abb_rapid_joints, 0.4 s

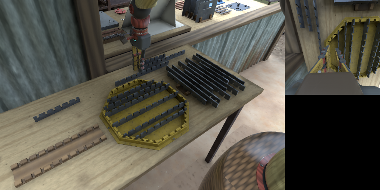R joints 1 49 11 76 0 44 84, 737 -13 126, 0 0 -100, -100 -10 0, 18. Torso joints 385. Base. Camera 89 365 662, 61 -38 -69, -50 -86 3
MoveAbsJ [1.0,49.1,11.2,75.9,-0.3,43.5,83.6], vmax, fine, tool0;
g_MoveTo 18.0;
Set_torso [384.6];
Set_base [0.0,0.0,0.0];

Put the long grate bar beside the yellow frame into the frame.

MoveAbsJ [1.0,48.6,11.4,76.4,-0.3,43.3,83.6], vmax, fine, tool0;
Set_base [50.6,-7.4,0.0];
